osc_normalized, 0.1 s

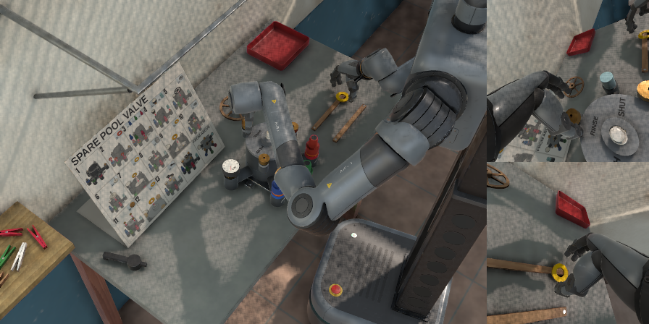R 308 -252 40, 0 1 -100, 77 -64 -1, 62, tips 17 8 123, 27 86 125, 6 86 124, -13 40 67. L 521 42 136, -1 0 -100, -50 87 0, 73, tips 17 1 123, 27 -88 125, 6 -88 125, -13 -41 64. Camera 127 1063 1407, 22 -55 -80, -93 -37 0

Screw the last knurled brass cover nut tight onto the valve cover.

[0.000, 0.000, 0.000, 0.000, 0.000, 0.000, -0.29, 0.000, 0.000, 0.000, 0.000, 0.000, 0.000, 0.000, 0.000, 0.000, 0.000, 0.000, 0.000, 0.001, -0.006, -0.001, 0.000, 0.000, 0.000, -0.65, -0.002, -0.027, 0.010, 0.000, 0.000, 0.000, 0.000, 0.000, 0.000, 0.000, 0.000, 0.000]
